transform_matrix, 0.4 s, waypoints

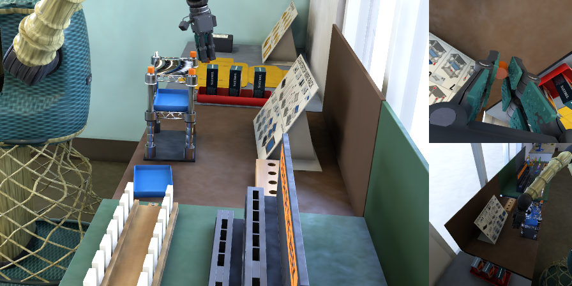R 614 -8 260, 19 8 -98, -41 91 0, 16. Base. Camera 747 -2013 753, -4 93 -38, 100 6 5
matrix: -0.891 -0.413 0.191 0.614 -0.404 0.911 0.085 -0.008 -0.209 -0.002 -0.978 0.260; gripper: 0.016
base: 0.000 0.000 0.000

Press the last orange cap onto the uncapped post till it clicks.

matrix: -0.831 -0.531 0.162 0.502 -0.522 0.847 0.099 -0.092 -0.190 -0.002 -0.982 0.331; gripper: 0.000
